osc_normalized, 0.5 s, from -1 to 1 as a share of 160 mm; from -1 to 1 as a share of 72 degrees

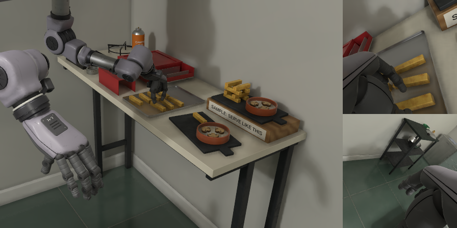R 491 -382 219, 0 0 -100, 100 0 0, 96, tips 15 -12 123, 26 105 124, 5 106 125, -16 106 122, -40 102 103. L 314 398 45, 0 0 -100, -15 -99 0, 15, tips 15 -25 124, 22 -67 126, 5 -44 74, -11 -40 66, -27 -37 59. Base. Camera 884 -860 652, -34 83 -44, 92 40 5

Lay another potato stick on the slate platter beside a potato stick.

[0.000, 0.000, 0.000, 0.000, 0.000, 0.000, -1.00, 0.000, 0.000, 0.000, 0.000, 0.000, 0.000, 0.000, 0.000, 0.000, 0.000, 0.000, 0.000, 0.000, 0.000, 0.000, -0.010, 0.011, -0.048, 0.000, 0.000, 0.000, 0.69, 0.000, 0.000, 0.000, 0.002, 0.007, 0.000, 0.000, 0.000, 0.000, 0.000, 0.000, 0.000, 0.000, 0.000, 0.000, 0.000, 0.000, 0.000]
